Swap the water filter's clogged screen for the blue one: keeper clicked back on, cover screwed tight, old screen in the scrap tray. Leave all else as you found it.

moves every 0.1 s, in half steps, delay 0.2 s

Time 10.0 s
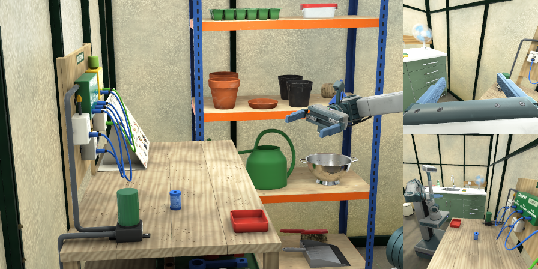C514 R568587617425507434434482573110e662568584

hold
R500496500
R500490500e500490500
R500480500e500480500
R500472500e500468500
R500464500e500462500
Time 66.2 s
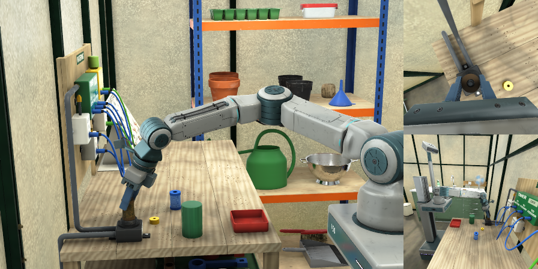C514 R445639609460591512530500596033e550574631

R500500500500500500495
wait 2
R500478500
R500454500
R500436500e505470496
R500430500e505472496
R500430500e507470495
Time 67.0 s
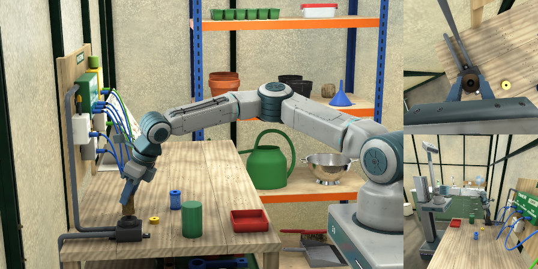C514 R445632609460591512529500596033e551570630

R504432500e509470496
R523444504501502502500
R544462508500506500500
R573480516500510500500
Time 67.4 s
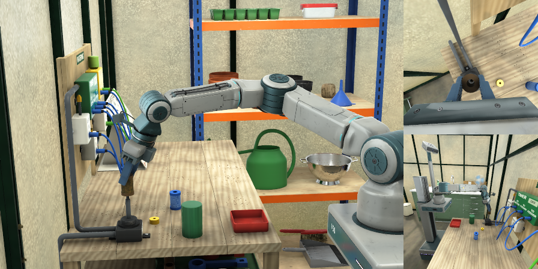C514 R446619609460591512530500595033e553564630

R595490518500512500500e577470538
R608498522500514500500e586474539
R608504524499514498500e589478536
R608510522499514498500e589478529
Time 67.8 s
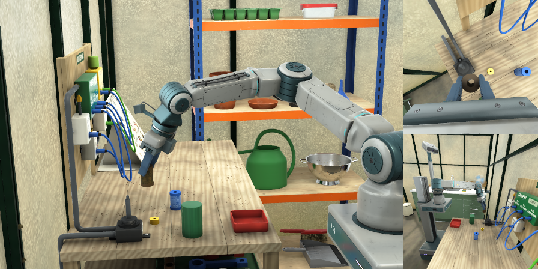C514 R464616613460590516538500593033e568557637

R609514519499514498500e590482527
R609516519499514498500e592484521
R608518522499512498500e593488517
R606524523499512498500e594494514
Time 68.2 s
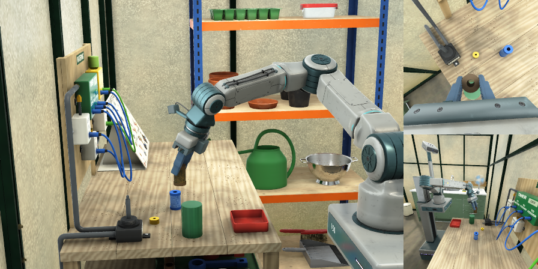C514 R487618617463591520547500588033e587553643

R605528521500514500500e592498511
R602532520500514500500e591500507
R601536520500514500500e589504503
R598544519499514498500e585512503
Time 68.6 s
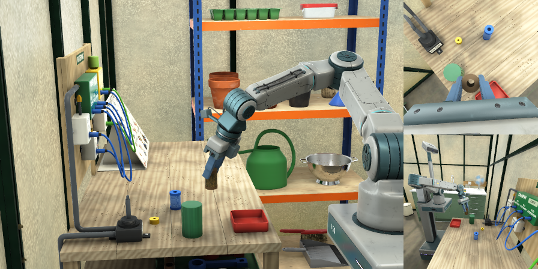C514 R508624621465591523555500584033e607552645

R591552518499512498500e576518502
R572558514499510498500e555524504
R554558511500510500500e536528505
R530552505500508500500e514528509
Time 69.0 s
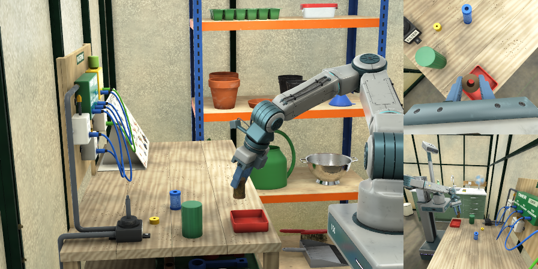C514 R527634625467591526562500578033e623556646

R513540501
R503524501500502500500
hold
R500500500
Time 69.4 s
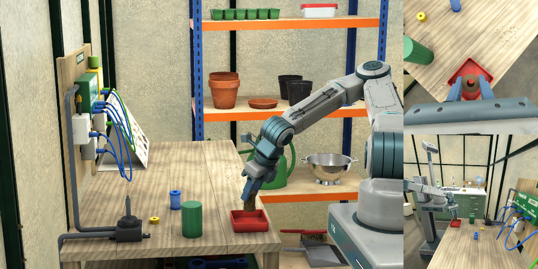C514 R531643626468591527565500576033e624561647

hold
R499498496
R494496479
R486496458
R478498440e440500506
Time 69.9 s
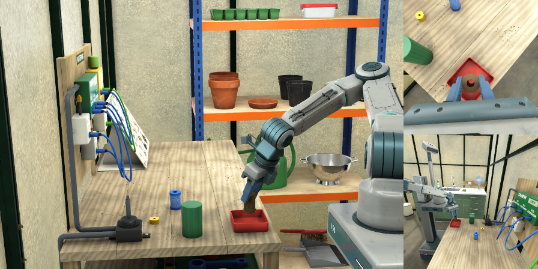C514 R531642626468591527565500576033e623560647

R477504436e429504505
R485518450e440514506
R491532471e458524508
R498538490e478530509
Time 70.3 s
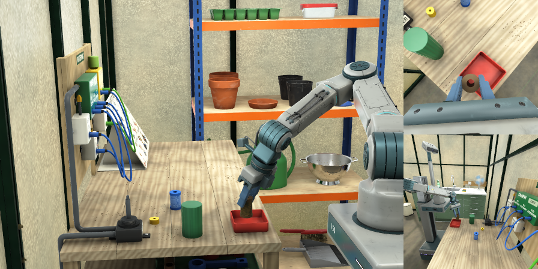C514 R527643614468591527565500576033e610561649

R499536496e486528508
R502536499
R501536502
R501532502
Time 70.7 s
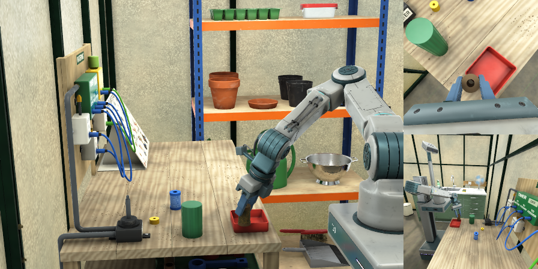C514 R526647611467590528565500576033e607564650

R501526502497500497505
R501528502497500497504
R499522503
hold
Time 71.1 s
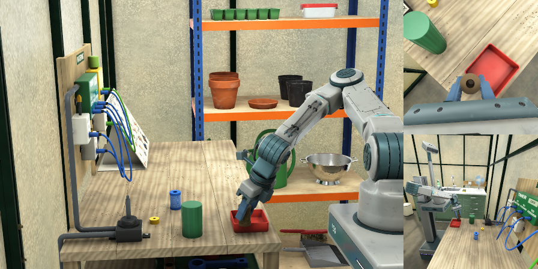C514 R526651611468591528565500576033e606566650

hold
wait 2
R499504503
R500486504e512490497
R503478514e522486496
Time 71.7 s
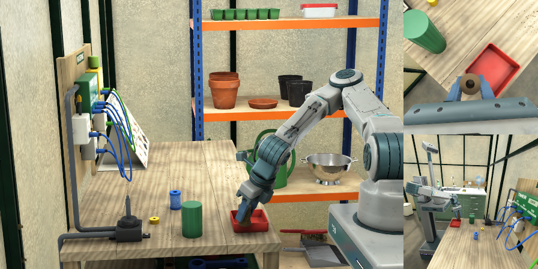C514 R526651611468590528565500576033e606566650

R510476524e535484495
R516488545e552488495
R519498559e561496495
R518510555e551504497
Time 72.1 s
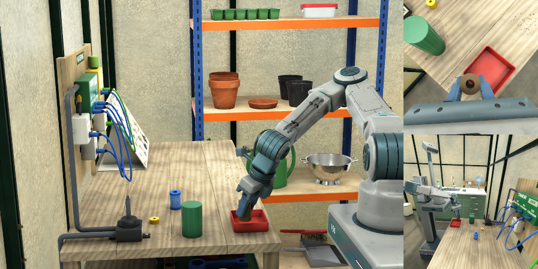C514 R527647615468591527565500576033e613563649

R514520540e532514500
R507532523e512524504
R503540507e497530508
R500534500e492524507
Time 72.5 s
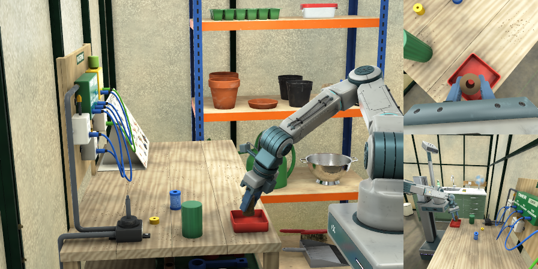C514 R531650625468591527565500576033e621566649

R499522498e493518505
R500514500e497514503
R500510500
R500508500
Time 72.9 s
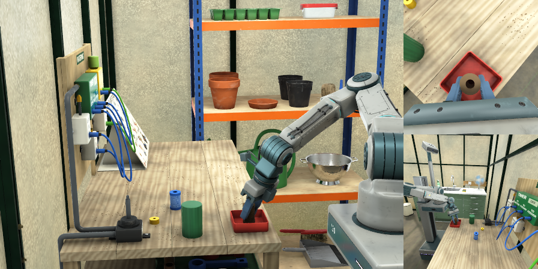C514 R531656625468591527565500576033e620570651

R500506500
hold
R500504500
hold
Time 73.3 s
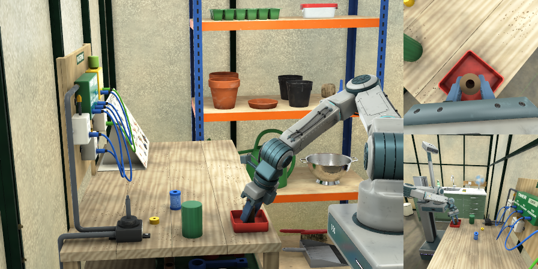C514 R531657625468591527565500576033e620571651

hold
R500500500
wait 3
R500500500500500500519
hold
hold
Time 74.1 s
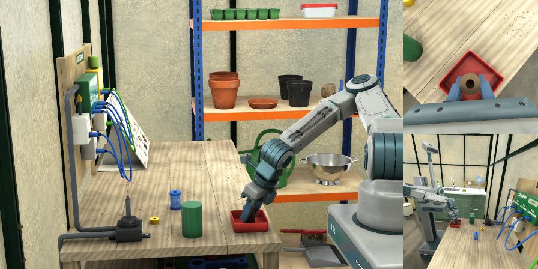C514 R531657625468591527565500576033e620570651

hold
R500492500
R500470500
R500446500e512458487
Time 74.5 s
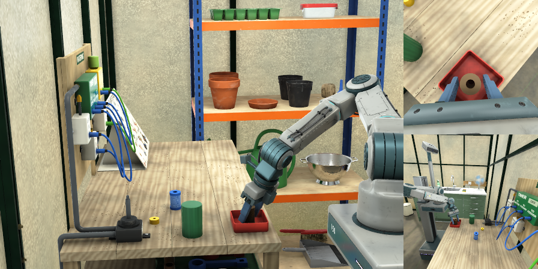C514 R531656625468591527565500576052e620570651

R500432500e517450483
R490432506e508452482
R464440523503500501500e491464488
R439452541503498501500e473480496
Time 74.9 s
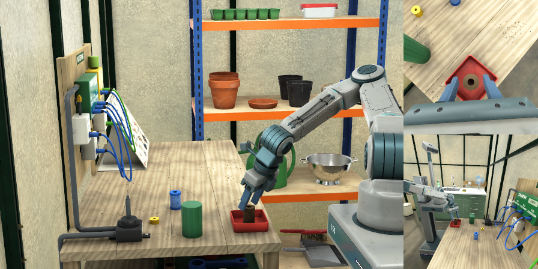C514 R530644626468591527565500576052e622560647

R423464554e456494502
R412474561501498502500e446504506
R407484563501498504500e441514508
R407490563503498503512e436520508
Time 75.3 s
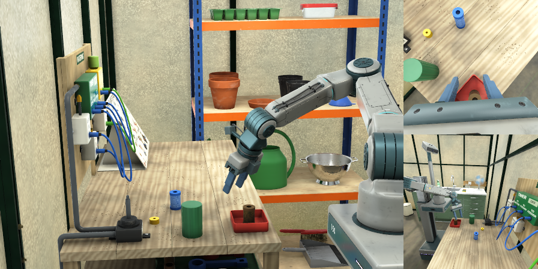C514 R515636636467590528564500577052e614558647

R407496563503498503500e434524507
R407502563503498503500e431530506
R407508565503498503500e431534504
R414516560503498503500e432536501
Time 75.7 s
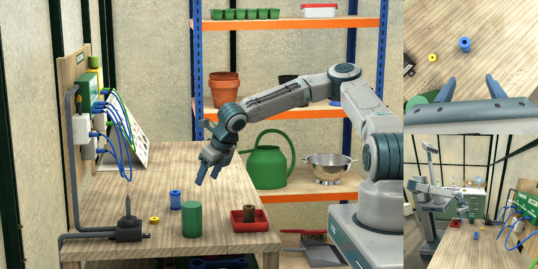C514 R495635649465589528563500578064e600563649

R427526550e442536499
R446532537501498502500
R469536521501498502500
R490532508
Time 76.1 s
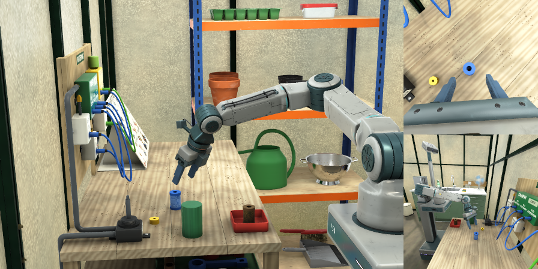C514 R480639660464589528562500579064e587570649

R498518501
hold
hold
hold
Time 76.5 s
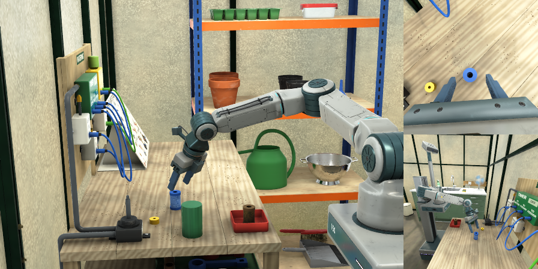C514 R478644661463588529562500579064e586573649

R491516506503500501492
R483532511e483528500
R481544512500500500500
R486544508
R493536505
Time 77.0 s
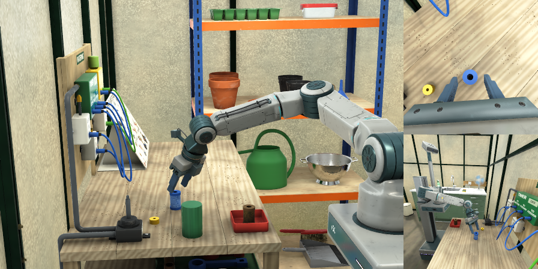C514 R476648662463588529562500579056e583577649

R496528501
R500516500
hold
hold
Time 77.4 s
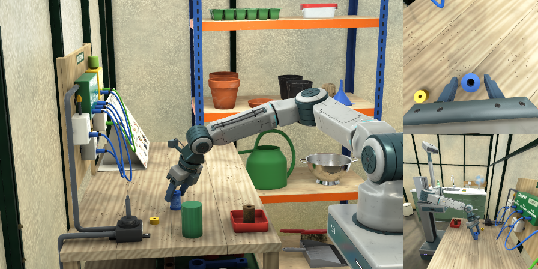C514 R474655663463588529562500579056e581580649

R500498500500500500472
hold
hold
hold
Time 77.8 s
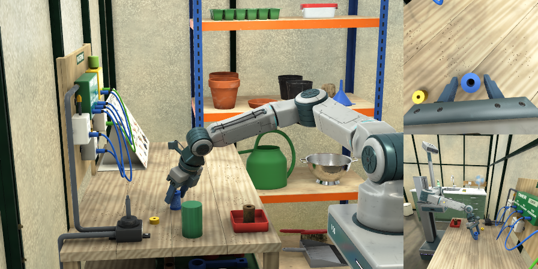C514 R475655663463588529562500579035e581580649

hold
R500500500500500500492
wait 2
R499472498500498500500e504490500
R498442494500494500500e508474499
R490416480500490500500e504458494
R482408464500488500500e498454490
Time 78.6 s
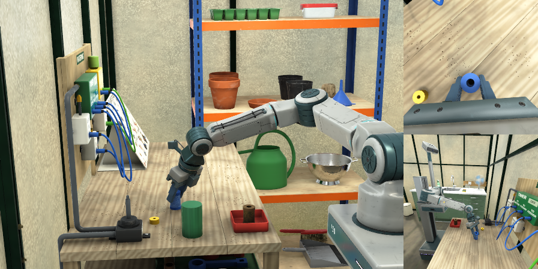C514 R474652663462588529561500579035e582578649

R468408446500486500500e483456485
R463416433500486500500e473458481
R456430423500484500500e463464478
R454438417500484500500e458470476
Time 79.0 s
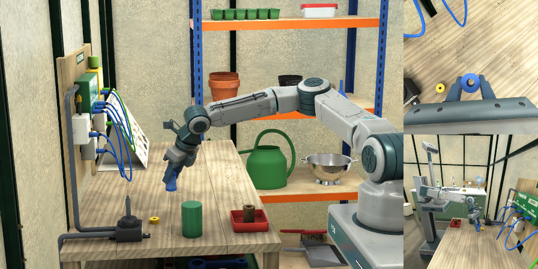C514 R470633654460588525553500585035e580568646

R450448412500486500500e453476473
R449456408500486500500e447480469
R447462405500486500500e444484466
R447470405500484500500e443490465
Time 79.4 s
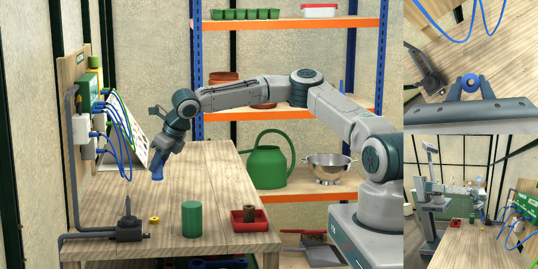C514 R460621637458588521544500590035e570563640

R448482407500484500500e443496465
R450494412498486501500e443500465
R459510430498490501500e455508473
R473526453500492500500e467516483
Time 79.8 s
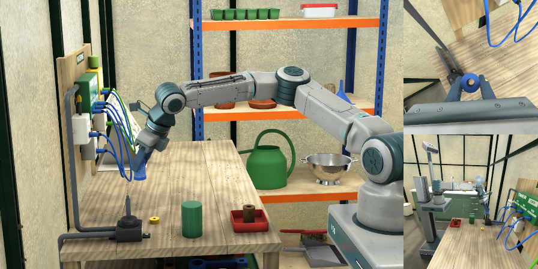C514 R449616617456588516534499594035e558561633

R487532477e485518495
R497532493e494516502
R502520499
hold
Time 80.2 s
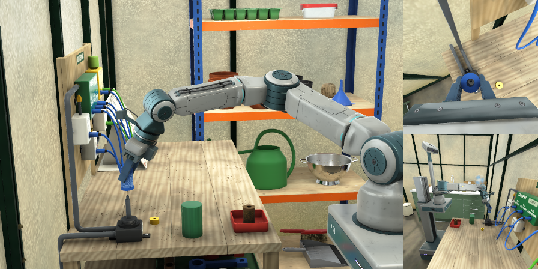C514 R445620609455588514529500596035e554564630

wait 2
R500500500
R500502500
R500510500
R500516500
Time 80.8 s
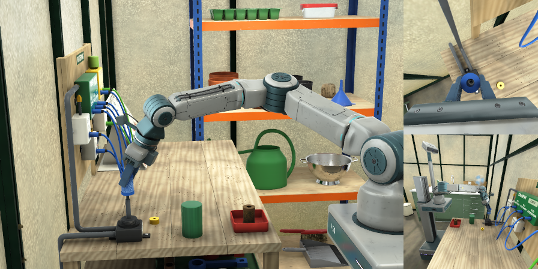C514 R445623609455588514529500596035e554565631

R500518500
R500514500
R500512500
R500510500
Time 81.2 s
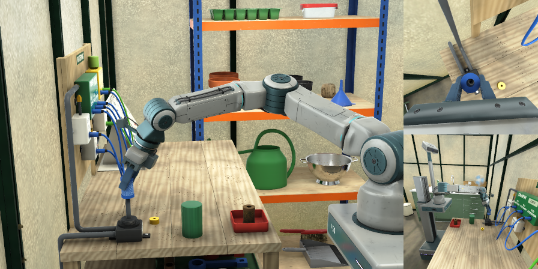C514 R445626609455588514529500596035e553566631

R500508500
R500508500
R500508500
R500508500
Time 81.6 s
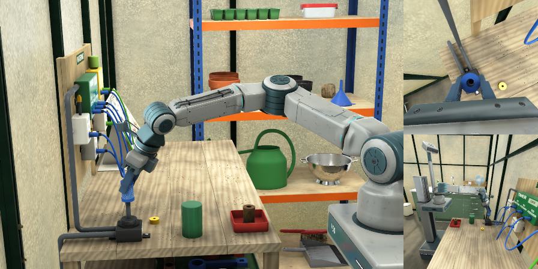C514 R445628609455588514529500596035e553567631

hold
R502504499
hold
hold
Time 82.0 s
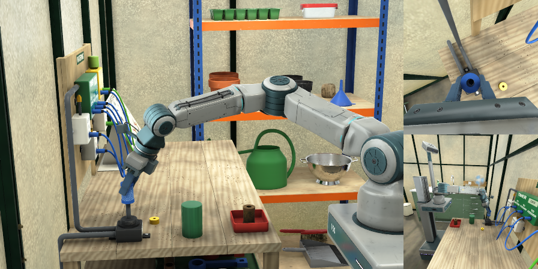C514 R445629609455588514529500596035e553567631

R500522500e499514503
R500542500e495526504
R500552500e496532506
R500550500
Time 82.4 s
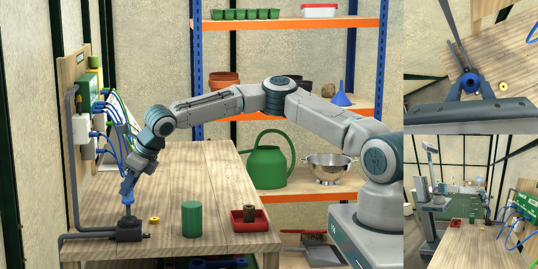C514 R445631609455588514529500596035e553570632

R500538500
R500524500
R500516500
R500512500
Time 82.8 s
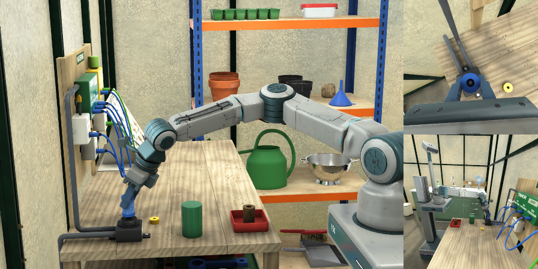C514 R445639609455588514529500596035e552573632

R500512500
R500514500
hold
hold
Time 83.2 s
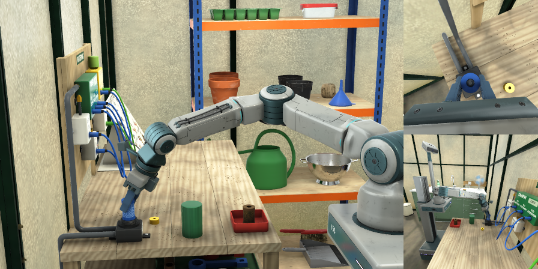C514 R445641609455588514529500596035e552574632

R498502501500500500500
hold
hold
hold
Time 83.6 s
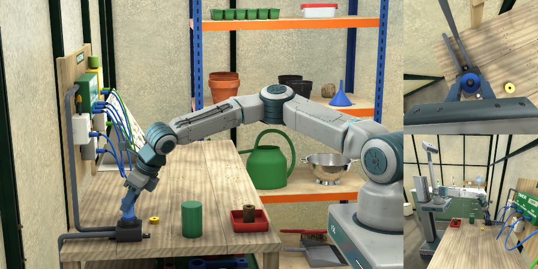C514 R445641609455588514529500596035e552574632

R500500500
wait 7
R500500500500500500518
hold
hold
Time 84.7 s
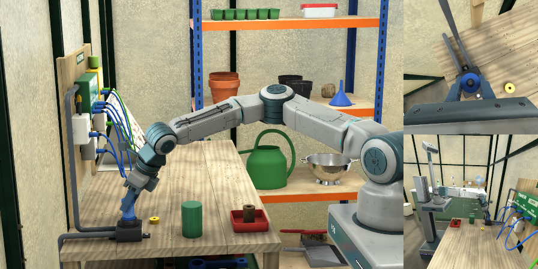C514 R445641609455588514529500596035e552574632

hold
R500498500
R500484500
R500466500
R503448503
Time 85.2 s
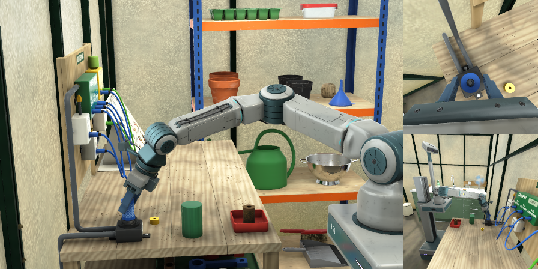C514 R445640609455588514529500596053e552573632

R509444507499502498500e511472500
R526456528499506498500e527478513
R544478551499508498500e545486527
R558506572500510500500e560494537
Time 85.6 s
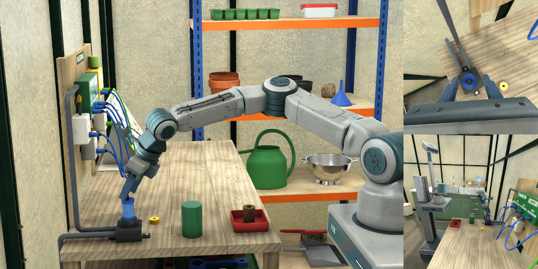C514 R447630611455588514531500595053e555567633

R564532576500512500500e560506538
R560556569499512498500e553518535
R549570558499512498504e540530529
R535576540499512498500e521536520
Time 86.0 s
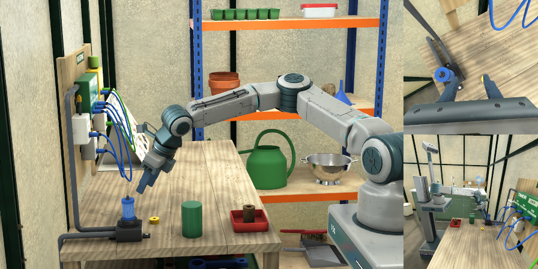C514 R459635626457589518539500592053e567568641

R522574523499510498500e509532512
R510560509e498528505
R503546503502502499500e494524502
R500526500
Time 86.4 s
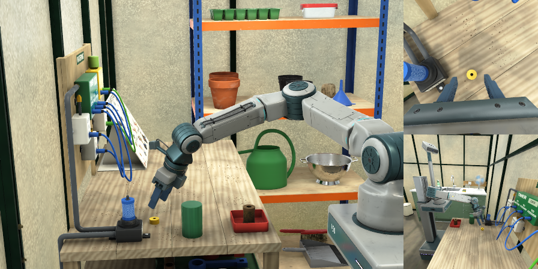C514 R464649632459589520545500590057e570575644

hold
hold
hold
R486514508500500500494
R475530512
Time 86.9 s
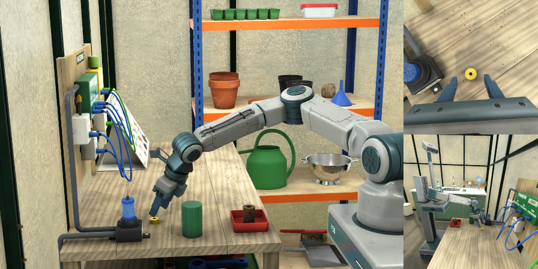C514 R464653632459589521545500589057e569577644

R478538511
R491532504
R498518501
hold
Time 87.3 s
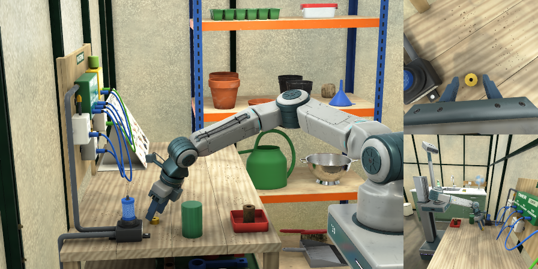C514 R460659633460589521545500589051e566581643

hold
R502500499500500500460
R500500500500500500460
R501500502500500500467
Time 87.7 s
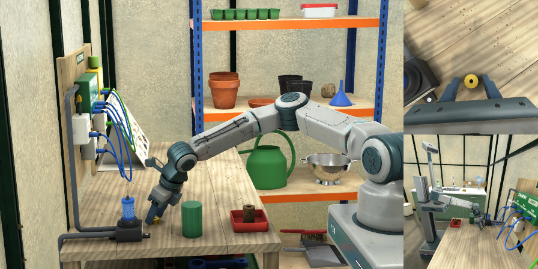C514 R460660633459589521545500589048e566581643

Re503508503
hold
hold
hold
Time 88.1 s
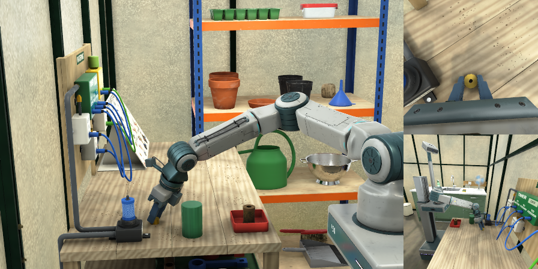C514 R460660634459589521545500589027e566582643

R499472498
R499442496500498500500
R493414488500494500500e507454495
R487402477500490500500e503456492
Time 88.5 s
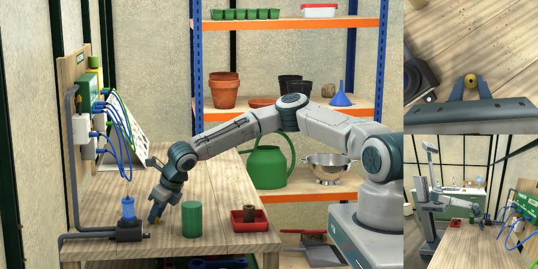C514 R460657634459589521545500589027e566578643

R477400464500488500500e494452485
R470404452500488500500e480454478
R463414439500490500500e467460470
R458426433500490500500e459470467
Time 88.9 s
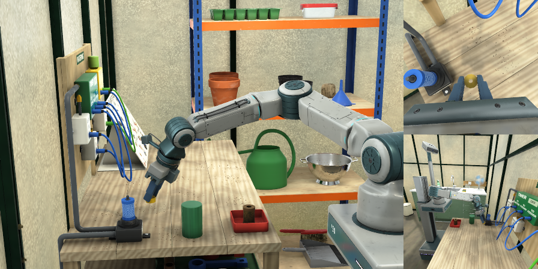C514 R457637628458589518538500592027e565569640

R456442427500490500500e456478464
R458462431498492501500e454488465
R469492450500494500500e464500475
R482518471500496500500
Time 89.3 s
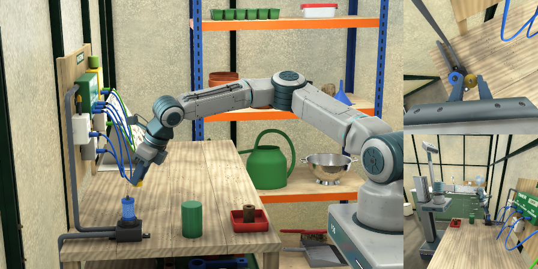C514 R449623614457589515531500595027e556564632

R494532490
R497530497
R500518500
hold
